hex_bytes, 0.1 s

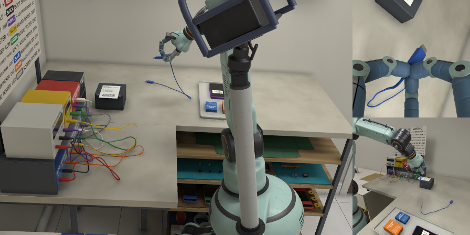R -17 610 1529, -63 75 20, -4 -29 96, 0, tips 0 -9 133, 5 3 132, -7 5 134. Base. Camera 1683, 3 51 86, 100 -6 0

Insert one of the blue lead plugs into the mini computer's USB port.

8A374C8868228487B0FFF800800800800800800800800800800800800
